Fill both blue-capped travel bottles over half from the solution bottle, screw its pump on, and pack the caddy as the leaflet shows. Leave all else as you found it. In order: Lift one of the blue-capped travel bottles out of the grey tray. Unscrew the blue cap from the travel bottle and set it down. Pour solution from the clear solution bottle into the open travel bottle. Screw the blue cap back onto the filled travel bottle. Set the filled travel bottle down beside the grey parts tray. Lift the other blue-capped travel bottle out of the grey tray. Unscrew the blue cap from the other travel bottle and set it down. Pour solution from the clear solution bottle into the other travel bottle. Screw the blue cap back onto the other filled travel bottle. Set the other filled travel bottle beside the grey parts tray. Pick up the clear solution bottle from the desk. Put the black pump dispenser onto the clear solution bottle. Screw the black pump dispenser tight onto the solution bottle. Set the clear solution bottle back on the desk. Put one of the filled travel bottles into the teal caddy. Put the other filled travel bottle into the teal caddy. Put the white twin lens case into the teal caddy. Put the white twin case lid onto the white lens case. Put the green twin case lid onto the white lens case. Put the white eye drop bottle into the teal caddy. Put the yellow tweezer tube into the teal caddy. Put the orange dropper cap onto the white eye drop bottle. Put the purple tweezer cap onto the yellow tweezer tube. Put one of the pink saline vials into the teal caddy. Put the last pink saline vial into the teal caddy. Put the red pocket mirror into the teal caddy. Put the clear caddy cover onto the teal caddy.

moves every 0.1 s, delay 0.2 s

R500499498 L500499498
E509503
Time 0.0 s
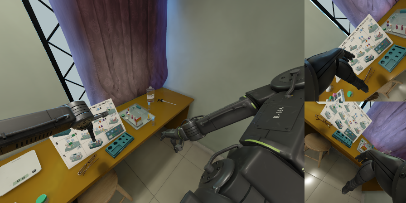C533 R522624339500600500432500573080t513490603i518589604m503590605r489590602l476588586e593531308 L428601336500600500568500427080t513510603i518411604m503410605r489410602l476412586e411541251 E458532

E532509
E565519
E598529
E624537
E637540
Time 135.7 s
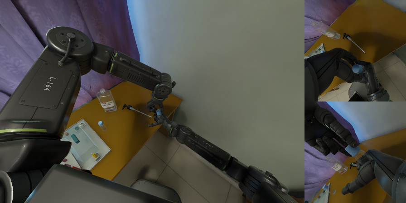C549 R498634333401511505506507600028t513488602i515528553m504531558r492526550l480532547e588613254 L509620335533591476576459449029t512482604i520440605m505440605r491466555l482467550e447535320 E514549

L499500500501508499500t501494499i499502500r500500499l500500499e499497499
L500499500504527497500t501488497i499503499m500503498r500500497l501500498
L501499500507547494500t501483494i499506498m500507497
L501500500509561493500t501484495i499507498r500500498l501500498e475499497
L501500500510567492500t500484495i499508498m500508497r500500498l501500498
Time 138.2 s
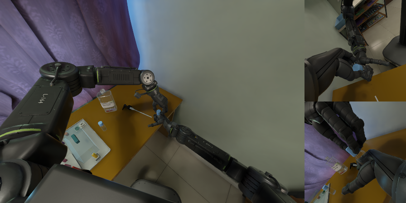C549 R498635333401511505506507600028t513488602i515528554m504531559r492526551l480532547e588614254 L509621335493600499411494546017t516475604i520444605m505446605r492464547l482465543e428557319 E514549

Lt500502500i500498500m500497500
Lt499502500i500498500m500497500
Lt499506500i500495500m500495500r500501501l500501501
Lt497506500m501495500r500502503l500500502
Li501497500r500501505l500501503
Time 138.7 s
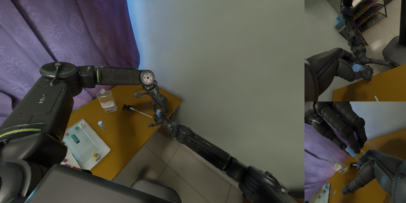C549 R498635333401511505506507600028t513488602i515528553m504531559r492526550l480532547e588613254 L509621335492600498412494546023t517478604i519442605m504443605r492464547l482465543e428557319 E514549

Lt497502500
Lr500500502l501502504
Lr500500502
hold
Lr500500502l500500502
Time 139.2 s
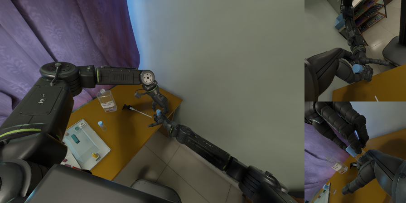C549 R498635333401511505506507600028t513488602i515528553m504531559r492526550l480532547e588613254 L509621335492600498412494546033t513484604i520438605m505438605r492466552l482466547e428557319 E514549

hold
Lr500500502
Lt500502500i500498500m500498500
R500499500499501501500 L500498498502501499500
R500498500498503502500 L501497498504502497500
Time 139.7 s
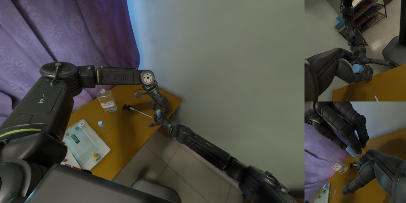C549 R498635333401511505506507600028t513488602i515528553m504531559r492526550l480532547e588613254 L509621335492600498412494546033t513484604i520438605m505438605r492466554l482467550e428557319 E514549

R499495502495506503500 L501496500506503494500
R499493503493509505500 L500495502507504492500
R498491505490512507500 L500494503508506490500
R498489505488514508500e491511493 L499493504509507488500
R497487506484516509500e487513492 L500492506509506487500
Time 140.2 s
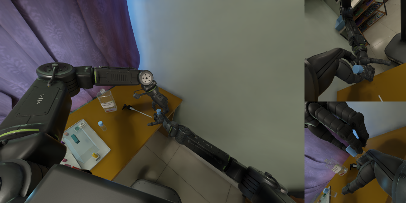C549 R497633335401507512513514598028t513488602i515528553m504531559r492526550l480532547e587615253 L510620335500600506413497550037t513485604i520436605m505436605r492466555l482467550e424558318 E514549

R497486507481518510500e483514492 L500491507509506486500
R497484508479519511500e479513494 L500490507508505486500
R498484508477519511500e474513494 L500490508508504486500
R498484508476519511500 L501490508507502487500
R498484508475518510500 L501491508507501488500
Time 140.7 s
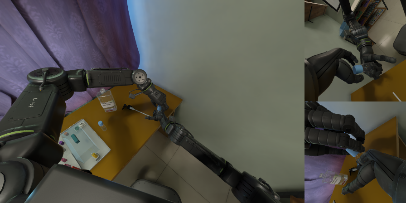C549 R497627339406500533531539587028t513488602i515528553m504531559r492526550l480532547e582618250 L510616339519597517418506557037t513485604i520436605m505436605r492466555l482467550e419560316 E514549

R499484508475517508500e469506509 L502492507507501490500
R499485508476515507500 L502492508508501491500
R500487508478513505500 L503495508508501492500
R500488507480511504500 L504499508508500493500
R501490505483509503500 L506503508506500495500e501503500
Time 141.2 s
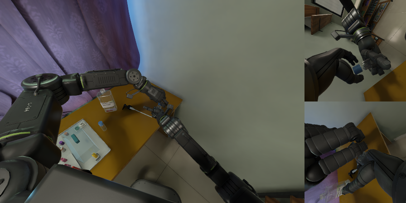C549 R496620344419506558543574552028t513488602i515528553m504531559r492526550l480532547e568622253 L512612343537589528422513561037t513485604i520436605m505436605r492466555l482467550e414564313 E514549

R501492504487507502500 L507506508505500497500e505504502
R501495502491505501500 L508509507
R501496501495503500500 L508512506501500500500
L508513505
L508514505
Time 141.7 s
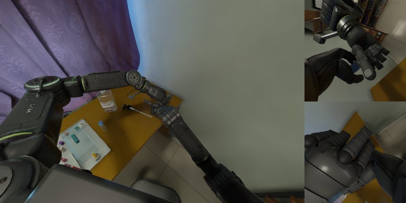C549 R497618346425516564544584531028t513488602i515528553m504531559r492526550l480532547e562621258 L514613347542584534423514562037t513485604i520436605m505436605r492466555l482467550e415566313 E514549

L507513504
L506511503
L504508502
R501499499 L504505501
L502503500
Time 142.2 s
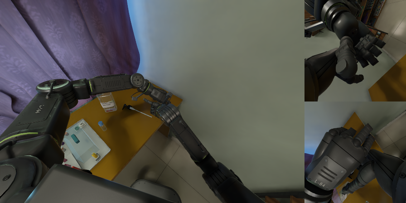C549 R497617346426518565545585528028t513488602i515528553m504531559r492526550l480532547e561620258 L517619350542584534423514562037t513485604i520436605m505436605r492466555l482467550e420570314 E514549

hold
hold
hold
Lt500504501i498512501m498513501
Li498519497m499519494
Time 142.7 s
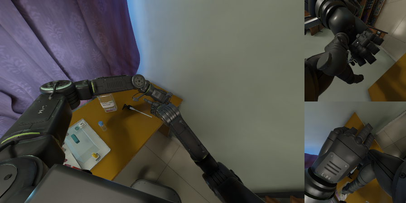C549 R497617347426517565545585528028t513488602i515528553m504531559r492526550l480532547e561620258 L517621351542584534423513562037t513485604i520436605m505436605r492466555l482467550e421571315 E514549

Lt500503500i498522493m500521490
Li498521491m501519488
Li498518489m500517486
Li499513490m500515485
Li499507492m500512483
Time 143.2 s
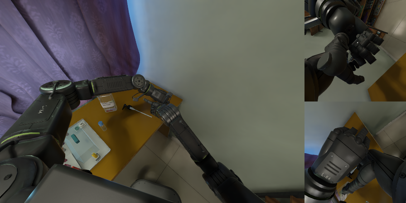C549 R497617347426517565545585528028t513488602i515528553m504531559r492526550l480532547e561620258 L517621351542584534423513562016t513489605i517460599m504460596r492466555l482467550e421571315 E514549

Li499503493m500507486
Li500502494m500503489
Li500502494m500500492
Li500501493m500498493
Li500501494m500497494
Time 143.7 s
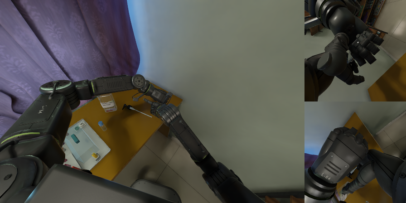C549 R497617347426517565545585528028t513488602i515528553m504531559r492526550l480532547e561620258 L517621351542584534423513562001t513490604i516474585m504477572r492466555l482467550e421571315 E514549

Lt500499500i500500493m500497494
Rt500510502i503507502m500504494r499506499l503499499 Li500500493m500497494
Rt500527502i504509503r499507501l503498498 Li500499493m500496494
Rt500538501i504509503m500503492r499508502l504498497 Li500499494m500496495
Rt502543497i503509503m500502491r499508501l504498496 Li500498494m500496495
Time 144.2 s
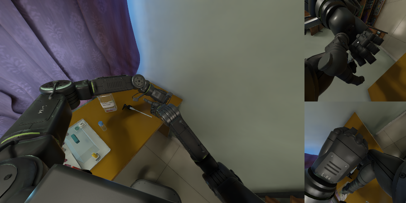C549 R497617347426517565545585528026t513490603i515528554m505531558r492527551l480532547e561620258 L517621351542584534423513562002t513489604i516475574m504473561r492466555l482467550e421571315 E514549

Rt505544487i502509501m500501488r499506498l503500497 Li500498494m501496495
Rt508541478i500506498m500502490r500503493l502502499 Li500498494m501496495
Rt507529478i499503496l500504502 Li501497495m501496495
Rt505521478m501503493r500503494l499505503 Li501497495m501496494
Rt503516481l498506504 L501498498i501497495m500496494
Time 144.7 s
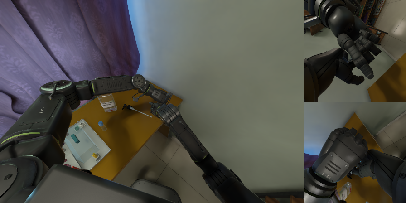C549 R497617346426518565545585528000t517549596i519537562m504531555r491531555l483530543e561620258 L517621351542584534423514562005t513489604i516473564m505469557r492466555l482467550e421571315 E514549

Rm501505495l498505504 Li500496495m500496494
Rm500505497r500503495 Li500496496m499496494
Li500496496m499496494
Li501496495
hold
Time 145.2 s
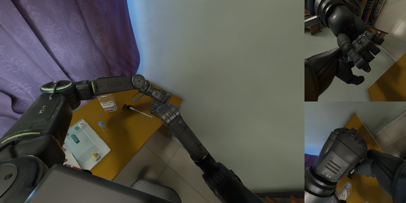C549 R497617346426518565545584528000t518557587i518538562m505530555r492530555l479536548e561620258 L517621351542584534423514562007t513489604i517468557m505468556r492466555l482467550e421571315 E514549

Lt500503500i501497494m501496494
Lt500489500m501496495
Lt500475499i500497494m502495495
Lt504458489i500497494
Lt508454475m501495496
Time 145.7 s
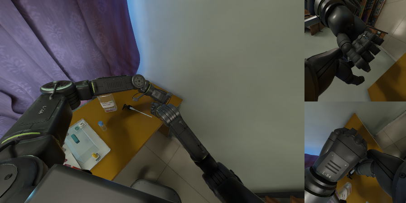C549 R497617346426518565546584528000t518557587i518538562m505531556r492530555l479536549e561620258 L517621351542584534423514562007t513488605i517468556m504469555r492466555l482467550e421571315 E514549

Lt509465472m500495496
Lt507477476i500497494m499495495
Li499497494
Li499497493m498496494
Li498498491m499496493
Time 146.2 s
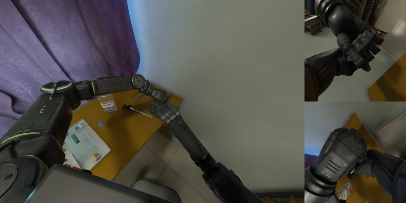C549 R497617346427518566546584528000t518557587i518538562m505531556r492530555l479536549e561620258 L517621351542584534423514562000t517447590i517467556m505467556r492466555l482467550e421571315 E514549

hold
hold
hold
R499498499503496506500 L501498497500500499500
R498496499506494512500 L502498497499501498500
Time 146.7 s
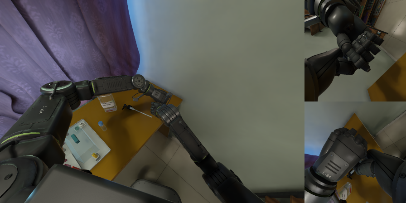C549 R497617346427518566546584528000t518557587i518538562m505531556r492530555l479536549e561620258 L517621351542584534423514562000t517446588i517467556m504468555r492466555l482467550e421571314 E514549

R498494498509492516500e514505487 L502497497498501497500
R498493498510491517500e516504487 L503497496498502497500
R499493497511491517500e517503488 L503497496498502496500
R499493497511491517500 L503497496498502496500
R499493497511491518500 L503498496498502496500
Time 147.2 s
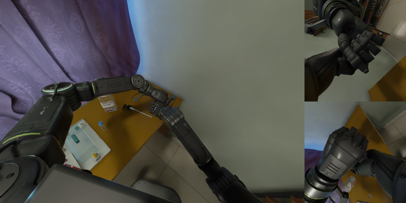C549 R496614346420498560528587540000t518557587i518538562m505531556r492531555l479536549e566622253 L518621351546583531424518563000t517446589i517467555m503468554r492466555l482467550e421573314 E514549

R499493496511491518500 L502498496498502496500
R500493496512490518500 L503497496498502496500
R501493496511491517500 L503498496498501497500
R501495497508493513500 L503498497498501498500
hold
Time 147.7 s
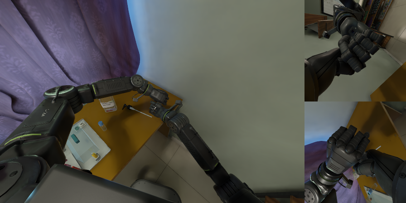C549 R496611344418472549505583555000t519557587i518538562m505531556r492531556l479536549e571623250 L518621350551582527427524564000t517447589i517467555m503468553r492466555l482467550e421576313 E514549

hold
L501497497i501497498m501498501
Li501495497m502496502
Li501496496m503495502
Lt498510511i500503506m501502509
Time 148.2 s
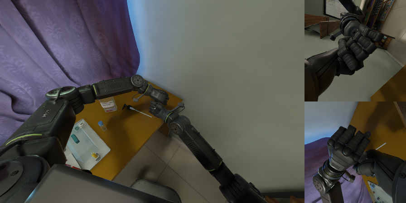C549 R496609343419461544494580560000t519557587i518538562m505531557r492531556l479536549e575622249 L519621350552582525428527564000t517446588i517467556m504468554r492466555l482467550e422577313 E514549

L501498497500500499500t495531515i500502507m499499511
Lt496540513i500496512m499496513
Lt497530506i501495513m499494514
Li501493513m500492514
Li500491512m500490513
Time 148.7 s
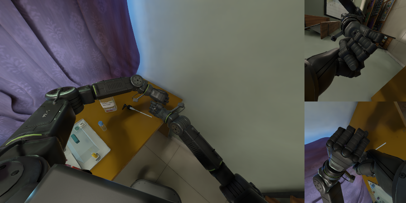C549 R496609344419461543493580560000t519557587i518538562m505531556r492531555l479536549e575622250 L519621350553581525428527564000t514472603i517468563m505466567r492466555l482467550e422577313 E514549

Li499489512m499488513
Li499491510m499486511
Li500495507m500489509
Li500497506m500491508
Li500498506m500494507
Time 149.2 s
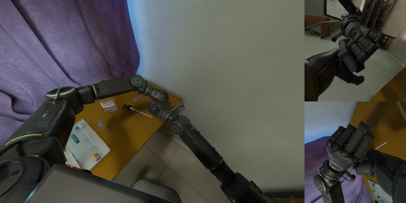C549 R496609344419460542492579560000t519557587i518538562m505531556r492530555l479536549e576621250 L519621349553581525428527564023t513489605i517454583m504450589r492466555l482467550e422577313 E514549

Li500498506m500495506
Li500497505m500495505
Li500496505m500494505
Li500495505m500494505
Lt500497500i501490509m501498503
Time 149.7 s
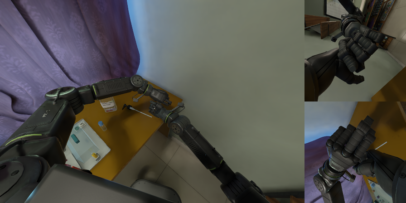C549 R496609344419460542492579560000t519557587i518538562m505531556r492530555l479536549e576621250 L519621349553581525428527564032t513489605i518450593m504439600r492466555l482467550e422577313 E514549

L499497498496500503500i502491508
L496495497492500506500t500498500i502493505
L494490496493500505500i501496502m501501500e500487504
L491485495496500503500
R500500498501500499500 L490481494497500502500
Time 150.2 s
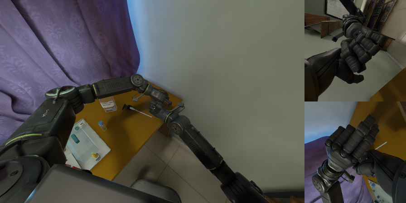C549 R496609344419460542492579560000t519557587i518538562m505531556r492530555l479536549e576621250 L518620349551584521427528563037t513486605i519437604m505435605r492466555l482467550e422576314 E514549

R500502497503500498500 L489480492496502503500
R500505495506499496500 L489482492494504505500
R500508494508499494500 L491484492492506507500
R500511492512498491500 L494491493490507509500
R500514491515497489500 L497497493489508511500
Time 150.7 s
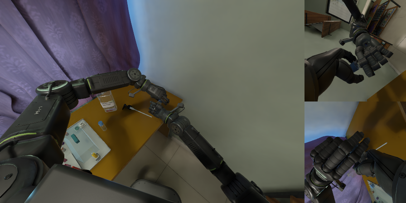C549 R496610343417460540494577564000t519557587i518538562m505531556r492530555l479536549e577621250 L513612346546588513427528563038t513486605i519435605m506435605r492466555l482467550e419569314 E514549

R501516491518496486500 L499503492489508512500
R501518491520496485500 L500506491490508514500
R502519490523496483500 L500507490492505515500
R502520491525496482500 L500508489494502516500e517489507
R503520492525495481500 L500508489496498516500
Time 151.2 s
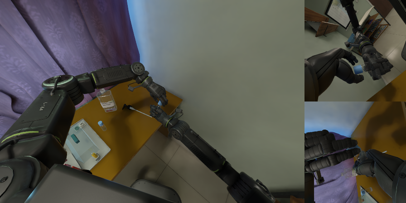C549 R495617339410467528502561579000t519557587i518538562m505531556r492530555l479536549e581619250 L511612343532595495430527566038t513486605i519435605m506435605r492466555l482467550e425567317 E514549

R503520493525495481500 L500508489496494515500
R504518494524495482500 L500508489496490513500
R504517494522496483500 L499508490496486510500
R503514495519496486500 L498507490497484507500
R502512495517496488500 L498506490498483504500
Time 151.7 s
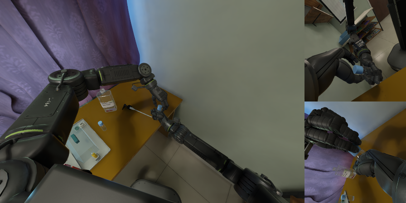C549 R496626336402486513509525596000t519557587i518538562m505531556r492530555l479536549e585616253 L511616338510599488422516561038t513486605i519435605m506435605r492466555l482467550e430563319 E514549

R502510496514497490500 L498505491500483501500
R502507497510498492500 L498505493503483498500
R501504498507499495500 L498503494503484497500e481495493
R500502498504499497500 L499501495502486498500e486494495
L500499497501489499500
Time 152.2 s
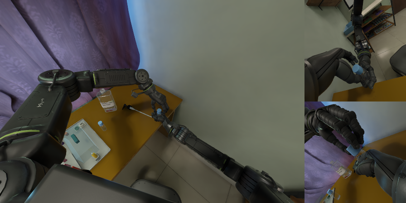C549 R497632334400502506506499600000t519557587i518538562m505531556r492530555l479536549e587614254 L510620335508599488409512539038t513486605i519435605m506435605r492466555l482467550e423562317 E514549

L500500499500493500500
L500499499500496500500
hold
hold
hold
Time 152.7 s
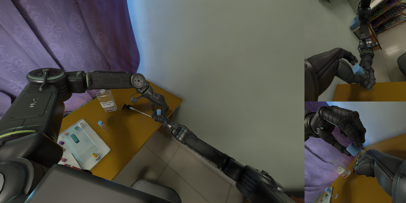C549 R497633334400504505505496600000t519557587i518538562m505531556r492530555l479536549e587614255 L510620334511599492404513524038t513486605i519435605m506435605r492466555l482467550e419560315 E514549

L500500499501500501500t500494500i500505500m500505500
L501500499502500501500t500489500i500510500m500510500
L501499499503500502500t500488500i500512500m500512500
L501499499503500502500t500494500i500507500m500506500
L501499498503500502500t500496498i500501499m500500499r500500499l500500499
